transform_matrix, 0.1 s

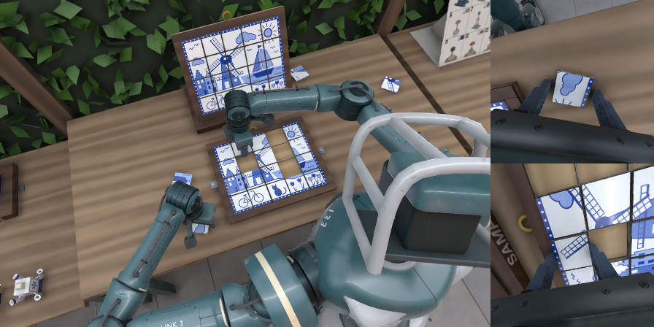R 476 86 29, 1 0 -100, -99 16 0, 54. L 316 302 17, 0 1 -100, 57 82 0, 69. Base. Camera 37 261 864, 40 -17 -90, -46 -89 -4
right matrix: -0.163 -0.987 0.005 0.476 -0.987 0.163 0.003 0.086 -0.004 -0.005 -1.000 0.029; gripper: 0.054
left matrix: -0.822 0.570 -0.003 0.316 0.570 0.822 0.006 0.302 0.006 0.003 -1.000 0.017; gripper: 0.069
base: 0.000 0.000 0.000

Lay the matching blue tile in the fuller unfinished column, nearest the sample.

right matrix: -0.163 -0.987 0.006 0.476 -0.987 0.163 0.004 0.086 -0.005 -0.005 -1.000 0.029; gripper: 0.068
left matrix: -0.822 0.570 -0.002 0.316 0.570 0.822 0.005 0.302 0.005 0.003 -1.000 0.017; gripper: 0.048
